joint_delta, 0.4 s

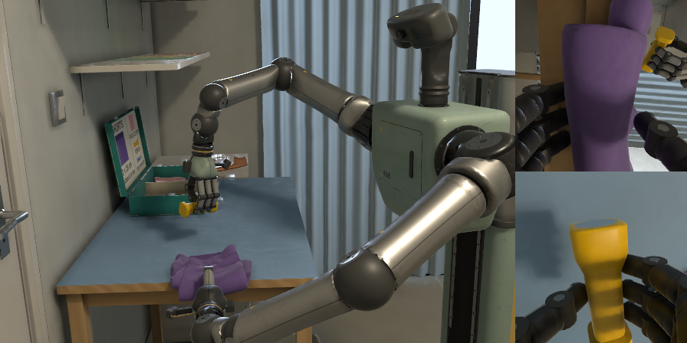R joints 133 53 -134 101 -73 16 17, 550 -384 896, 13 -3 -99, -43 90 -9, 23, tips 0 -19 143, 23 22 146, 0 22 146, -23 23 147. L joints 66 21 -107 63 16 55 -109, 570 -108 774, -16 -99 -4, -1 -4 100, 51, tips 0 37 145, 23 -32 147, 0 -32 147, -23 -32 147. Torso joints 588. Base. Camera 742 1084 1352, -24 -94 -24, -97 25 -3

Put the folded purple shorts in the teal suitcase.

R500500500500500500500485t500516494i500491497m500491497r500492498 L504503500505499498502486t500492500i500507500m500508500r500508500 B500500500
